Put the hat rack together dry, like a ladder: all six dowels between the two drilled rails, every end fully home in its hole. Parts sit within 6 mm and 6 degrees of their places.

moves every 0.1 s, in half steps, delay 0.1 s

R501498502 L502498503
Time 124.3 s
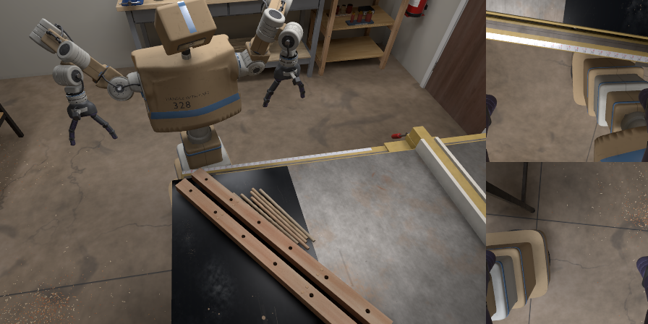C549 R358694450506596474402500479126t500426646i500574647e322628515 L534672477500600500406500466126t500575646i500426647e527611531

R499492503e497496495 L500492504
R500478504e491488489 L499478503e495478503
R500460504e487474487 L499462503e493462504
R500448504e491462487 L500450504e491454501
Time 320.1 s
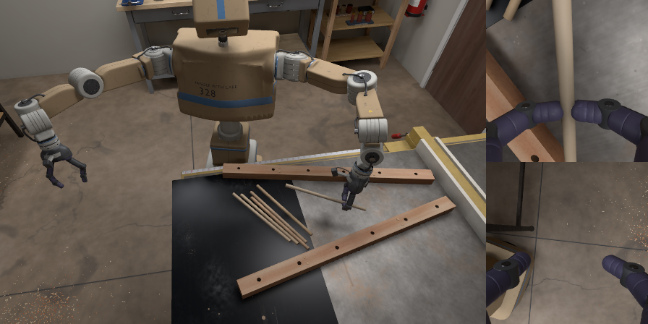C549 R344711414514596474403509478066t500459646i500541647e358653480 L582727398482597484522520595004t500511628i500490629e595651463

L535474454487454539500e489518490
L522476453488456541500e492518488
L510480453488456541500e496526493
L500484452488456541500e504534500
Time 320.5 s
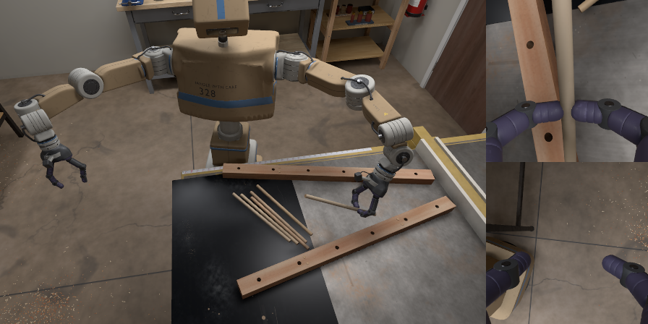C549 R344711414514596474403509478066t500459646i500541647e358653480 L590720386460585465478528593004t500511628i500490629e593654462

L495490456488454541500e519544511
L493492459489454538500
L499494465490450537500
L505492471492448536500
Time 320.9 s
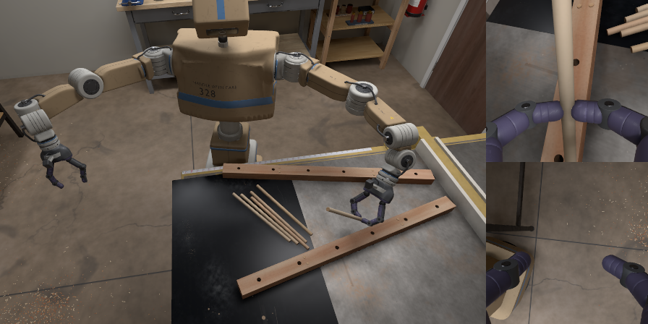C549 R344711414514596474403509478066t500459646i500541647e358653480 L589718375453569445442523578004t500511628i500490629e597662464

L516490478493448533500
L521490482492448531500
L525490487491452527500
L523492492492458522500
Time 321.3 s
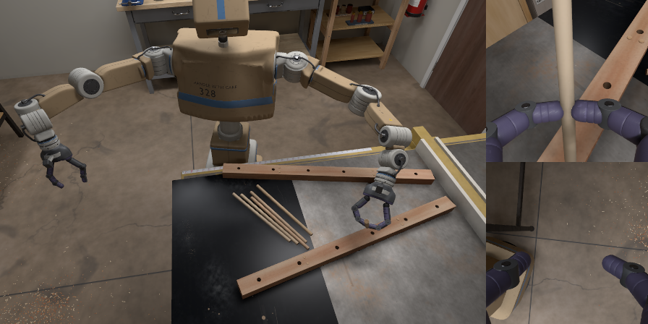C549 R344711414514596474403509478066t500459646i500541647e358653480 L593717369463556426413508549004t500511628i500490629e606673475

L519492497494470516500
L512494500495482510500
L506496501498490504500
L501498502498496501500
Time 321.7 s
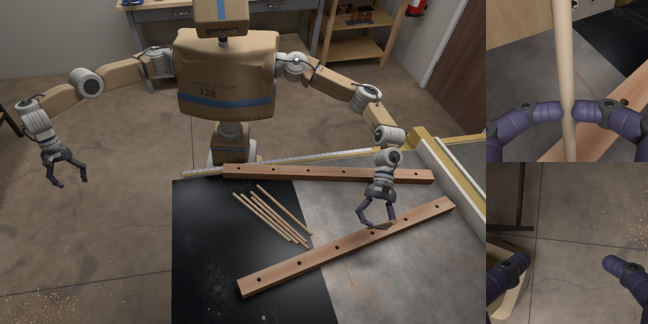C549 R345711414514596474403509478066t500459646i500541647e358653480 L597716368473550418405500532004t500511628i500490629e609676482

hold
Lt500484490i500526479
L498496504
hold
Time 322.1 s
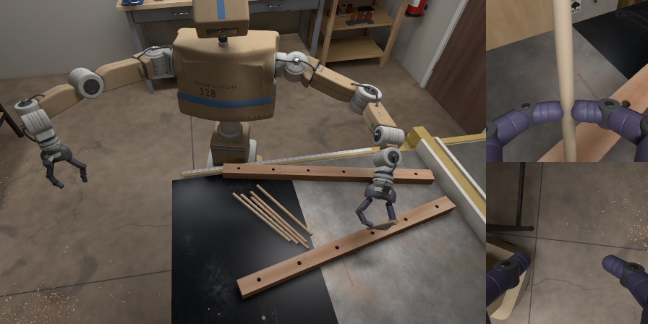C549 R345711414514596474403509478066t500459646i500541647e358653480 L597716368473549417405500531004t500511628i500490629e609677482

L503500501502500499500
L509504499505502497500
L514508496508502497500
L517510494509502496500
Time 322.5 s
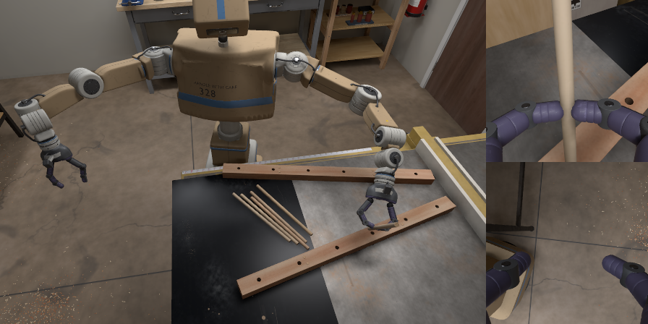C549 R344711414514596474403509478066t500459646i500541647e358653480 L599717367473552419405501532004t500511628i500490629e609677481

L516512495509500496500
L511512498
L503512501503500498500
L501510502
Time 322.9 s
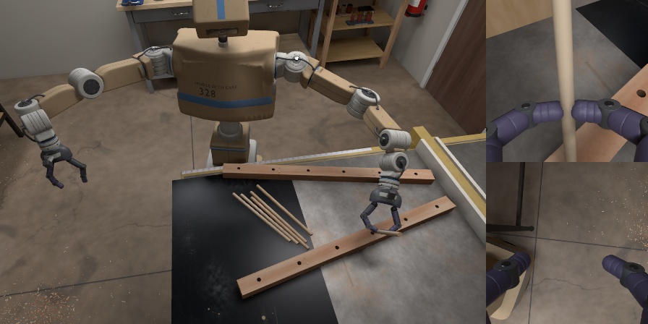C549 R344711413514596474403509478066t500459646i500541647e358653480 L602721366474556422405500532004t500511628i500490629e605676475

L497508499
L496508498
L497506499
L499504503
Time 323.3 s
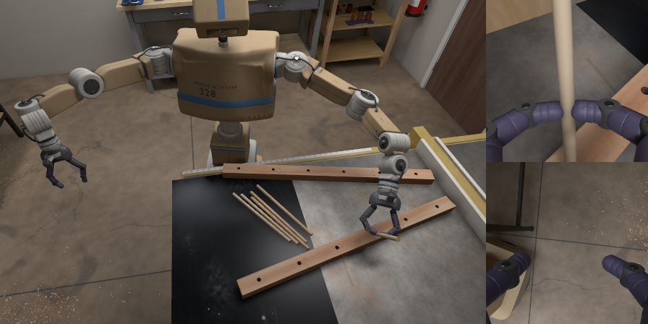C549 R344711414514596474403509478066t500459646i500541647e358653480 L602723365474557422405501532004t500511628i500490629e604676474

L500504504
hold
hold
hold
L500500504495500503500
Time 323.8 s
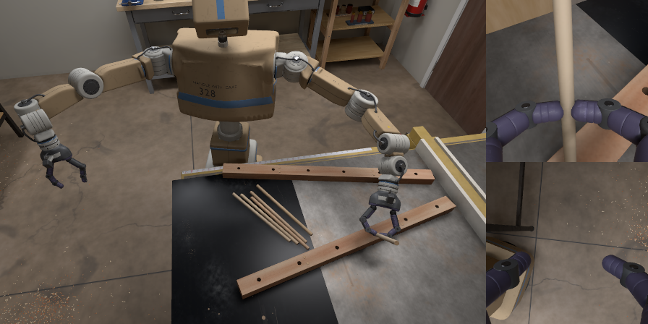C549 R344711414514596474403509478066t500459646i500541647e358653480 L601724365474557422405501532004t500511628i500490629e604677473

L499496506491500504500
L501492509483500506500
L503488512477500508500
L505488518469500511500
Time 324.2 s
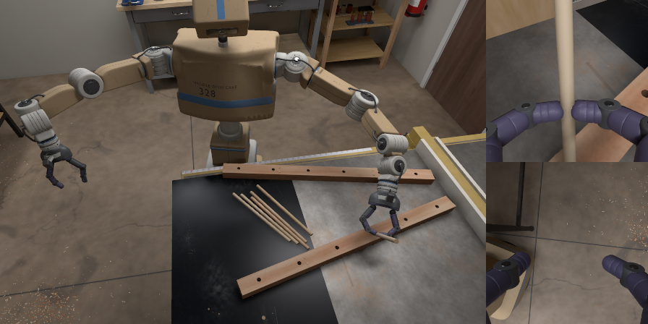C549 R344711414514596474403509478066t500459646i500541647e358653480 L602723365473551418405500532004t500511628i500490629e606679477

L505488523463500512500
L505490523463500512500
L505492523463500512500
L504496521466500510500
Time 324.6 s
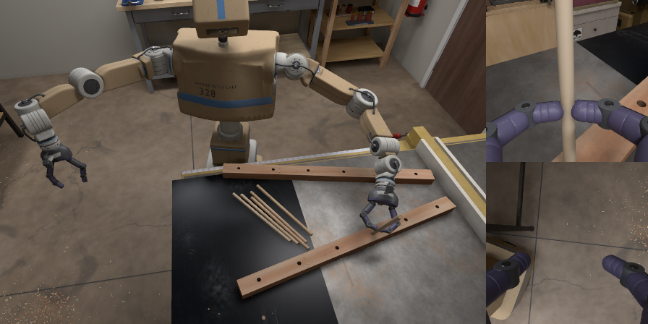C549 R344710414514596474403509478066t500459646i500541647e358653480 L603721368470528409405500532004t500511628i500490629e609686487

L504498521472500508500
L505498518478500507500
L504500514483500506500
L502502511489500505500
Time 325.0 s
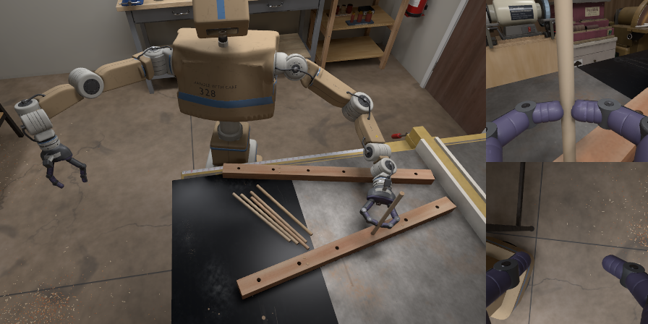C549 R344711414514596474403509478066t500459646i500541647e358653480 L604720372468507405405501532004t500511628i500490629e608693491

L500504507492500503500
hold
L499502503
hold
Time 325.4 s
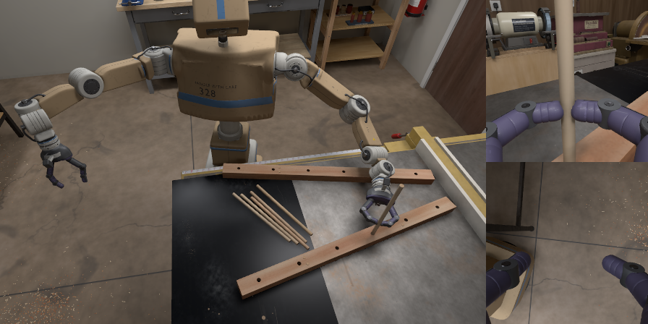C549 R344711414514596474403509478066t500459646i500541647e358653480 L604720373468501405405501532004t500511628i500490629e607696491

hold
L499502503506500498500
L500506504511500498500
L502510506511500498500
L500514504506500498500
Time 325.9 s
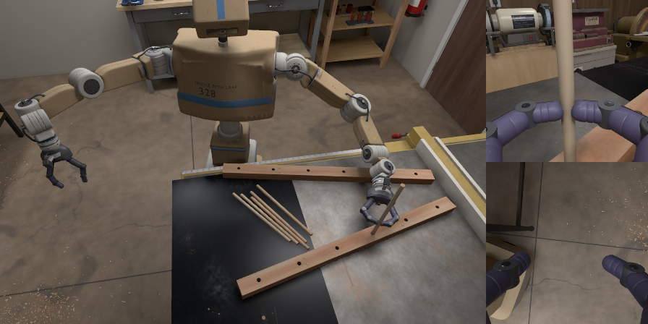C549 R344711414514596474403509478066t500459646i500541647e358653480 L605720374468504405405501532004t500511628i500490629e608695492

L500518504
L500524504
L500528504504500500500
L498530504
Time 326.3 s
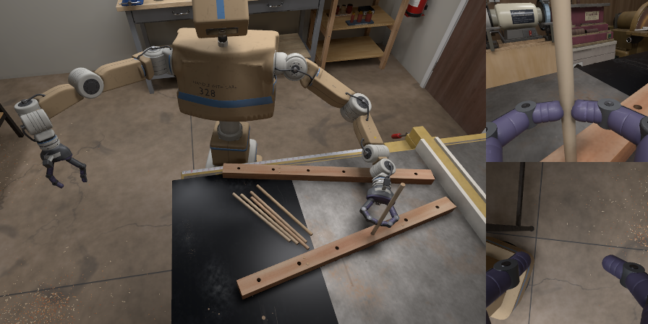C549 R344711414514596474403509478066t500459646i500541647e358653480 L605722374468506405405502532004t500511628i500490629e607695492

L499532503
L500532504
L499530506
L499528506
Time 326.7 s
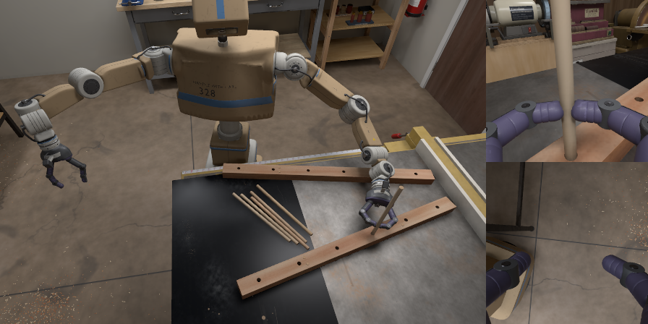C549 R344711414514596474403509478066t500459646i500541647e358653480 L605725374468506405405502532004t500511628i500490629e606697491

L499528506t500483488i500526480
hold
hold
L500518504
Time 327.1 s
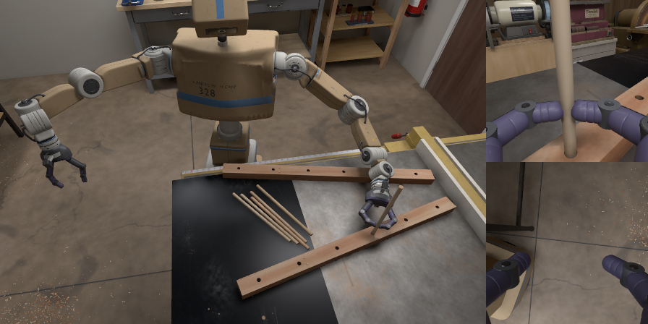C549 R344711414514596474403509478066t500459646i500541647e358653480 L605725374468506405405502532004t500511628i500490629e606697490

L500508504
L499500503
L499494503
L499492506
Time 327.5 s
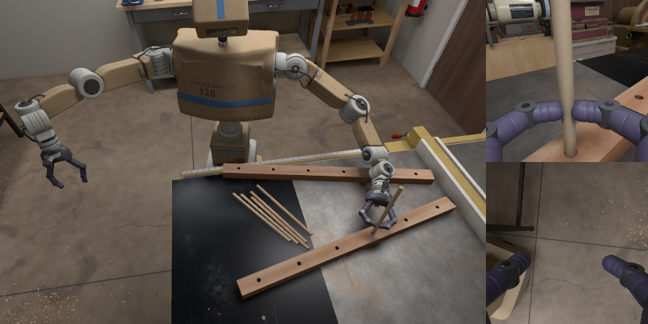C549 R344711413514596475403509478066t500459646i500541647e358653480 L605725374468508405405501532004t500511628i500490629e607696491

hold
hold
hold
L499498503t500491495i500515491
L499500503t500500499i500501500
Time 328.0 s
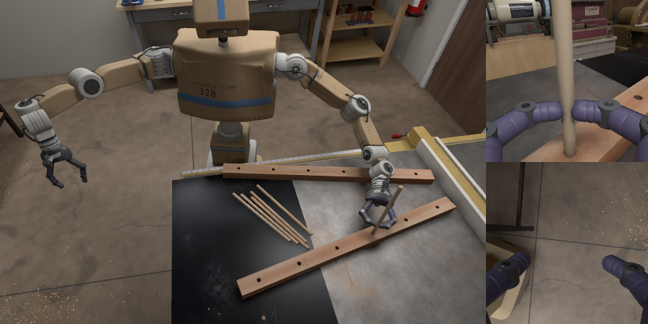C549 R345711414514596474403509478066t500459646i500541647e358653480 L605725374468508405405501532004t500511629i500490630e607696492

L499504503t500502500i500498500
L499508503t500504500i500496500
L500506507t500508501i500492500
L501500513t500509501i500491500
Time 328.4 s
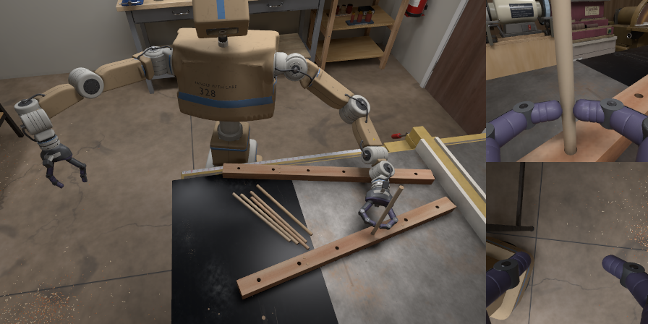C549 R344710414514596474403509478066t500459646i500541647e358653480 L605726374468508405405501532009t500514629i500488630e607697491

L505492523t500505500i500494500
L509486532t500501500
L511480536e513494532
L511478536498500501500
